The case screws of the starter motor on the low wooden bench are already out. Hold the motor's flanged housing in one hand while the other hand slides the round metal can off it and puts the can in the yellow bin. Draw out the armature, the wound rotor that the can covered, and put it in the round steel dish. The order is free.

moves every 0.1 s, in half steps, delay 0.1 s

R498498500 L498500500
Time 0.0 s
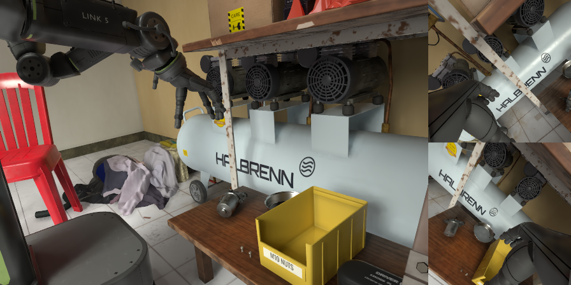C515 R486529407500600500579500561080t513490603i518589604m503590605r489590602l476588586e418467339 L459513495500600500420500440081t513510603i518411604m503410605r489410602l476412586e368491473

hold
Li501500500r500509501l500502501
L498498500m501500500r500536496l502520506
Li502500500m502500500r502554473l505545497
Lr502544457l506552473
Lr502521462l504533460
Ll502511468
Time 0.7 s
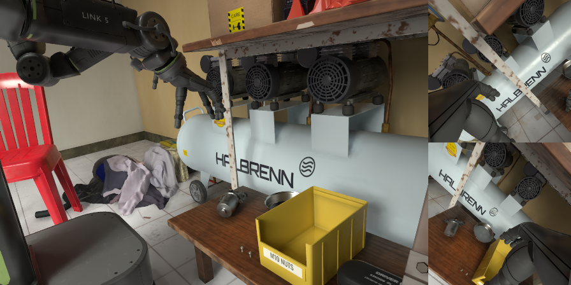C515 R486529407500600500579500561080t513490603i518589604m503590605r489590602l476588586e418467339 L459513495499600500420500439081t513510603i519411604m505410605r491463578l481457583e368491473

Ll500500487
Lr500500498l500500496
R498502500 L498502500r500500498
R498510500e500510500 L498510500e500510500
R498522500e500524500 L498522500r500500498l500499499e500522500
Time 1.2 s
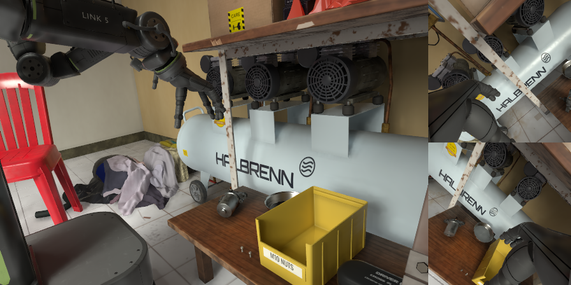C515 R486529407500600500579500561080t513490603i518589604m503590605r489590602l476588586e418467339 L459513495500600500420500440081t513511603i520411604m505410605r491467558l482468551e368491473

R500534500e500538500 L498534500e500538500
R500544500e500546500 L498546500e500546500
R500556500e500552502 L498556502r500499499e498550500
R498560502e500554502 L498562502e498552500
R498558502e500554502 L498560500e498552500
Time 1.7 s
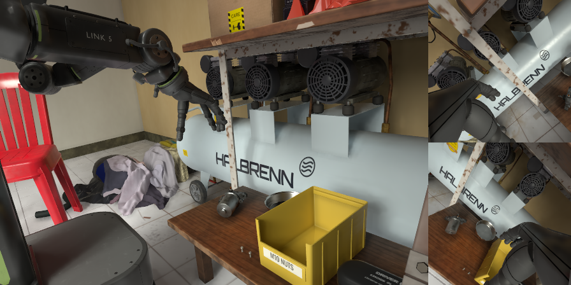C515 R486538407500600500579500561080t513490603i518589604m503590605r489590602l476588586e418475340 L459521495499600500420500440081t513511603i520411604m505410605r491467556l482467550e368499473

R498550502e500552500 L498552500e500552500
R498548500e500552500 L498548500e500552500
R498550500e500552500 L500550500e500552500
R498552500e500552500 L500552500e500552500
R500550500e500552500 L500550500e500552500
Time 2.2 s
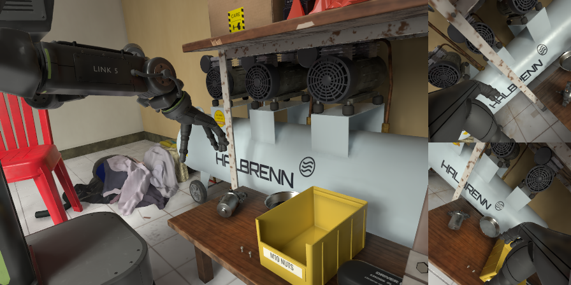C515 R486550407500600500579500561080t513490603i518589604m503590605r489590602l476588586e418487340 L459533495499600500420500439081t513511603i520411604m505410605r492466556l482467550e368510473

R500550500e500552500 L498550500e500552500
R498548500e500550500 L498548500e500552500
R498550500e500550500 L498550500e500552500
R498550500e500550500 L498552500e500552500
R500552500e500552500 L498552500e500552500
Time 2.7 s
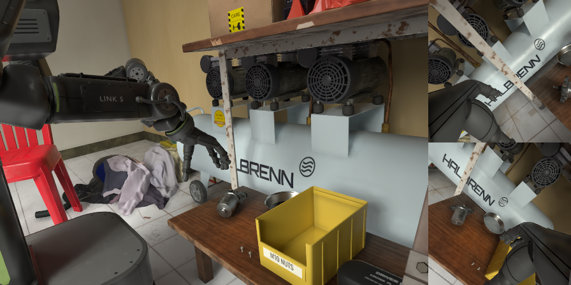C515 R486561407500600500579500561080t513490603i518589604m503590605r489590602l476588586e418498340 L459544495500600500420500439081t513511603i520411604m505410605r492466556l482467550e368521473

R500550500e500552500 L498550500e500552498
R498550500e500552500 L498550500e500552498
R498550500e500552500 L500550500e500552500
R498548500e500550498 L500550500e500552500
R500548500e502550500 L500550502e500552500
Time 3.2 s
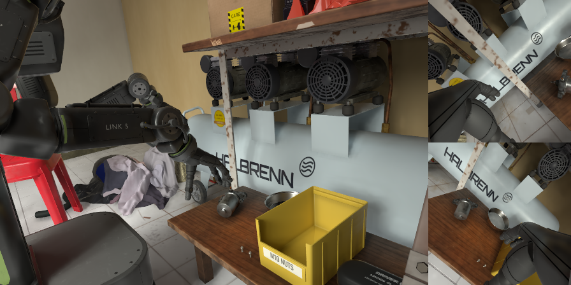C515 R486572407500600500579500561080t513490603i518589604m503590605r489590602l476588586e418509340 L459556495499600500420500439081t513511603i520411604m505410605r492466556l482467550e368532473

R500546500e502550498 L498548502e500552500
R500542500e502550498 L498542500e502552500
R498532500e500542496 L498532500e504544500
R498518500e500526498 L498518500e504530500
Re500512498
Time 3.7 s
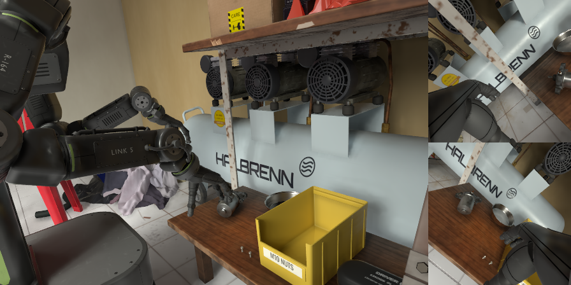C515 R486582407500600500579500561080t513490603i518589604m503590605r489590602l476588586e418520339 L459566495500600500420500440081t513511603i520411604m505410605r492466556l482467550e368544473

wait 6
L500500500
hold
hold
hold
R501502508500492500500t500504501i500496501m500496500r500496500l500497502 L500502500498498496500t500496501i500507501m500504500
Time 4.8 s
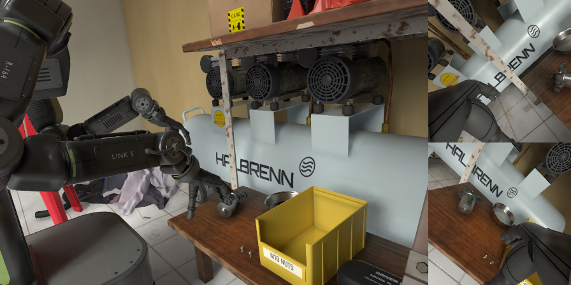C515 R486583407500600500579500561080t513490603i518589604m503590605r489590602l476588586e418521339 L459567495499600500420500439081t513511603i520411604m505410605r492466556l482467550e369545473

R504504520500480498500i500495501m500495500r500495500 L502506498495496494500t500491501i500512501m500510500e495504511
R508508535500464498500i500494501m500495500r500495500l500497502 L504512498493492491500t500489501i500514501m500512500
R511510549500450498500t500505500i500495500m500495500r500495500l500496502 L506516497491490489500t500487500i500512500m500512500e490506517
R512512557500440500500t500505501i500498500m500499500r500496500 L510522495488488485500t500488500i500511500m500512500e486504520
R513514563500432498500t500521501i500491501m500495500 L514526495486484481500t500488500i500511500m500512500e484504524
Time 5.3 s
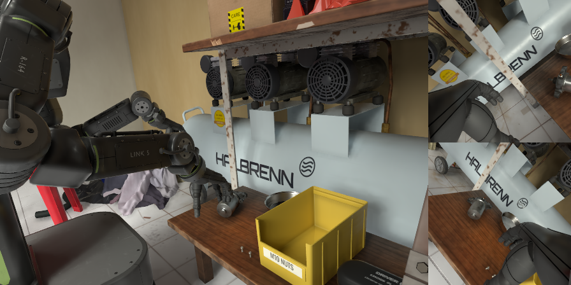C515 R487585413501600500563500577073t513496604i518581605m503583605r490583602l476583588e428519338 L460569494505600496423501436058t513497605i520428606m505424605r492466556l482467550e367546474

R513514565500428498500t500505501i500498500m500498500 L517534492484482478500t500487500i500510500m500512500e484504522
R515514565500426498500t501517500i500491501m500494500 L521540490481480476500t500494500i500505500m500505500e484504520
R516514563500426498500t500491499i500504499m500501500e600490554 L525546489479478474500t500497500i500503500m500505500e488502517
R515514565500426498500m500501500 L529550487479478472500t500497500m500503500e491500515
R513514567500426498500 L531556485479478472500t500491499i500506499m500505499r500500499e498500518
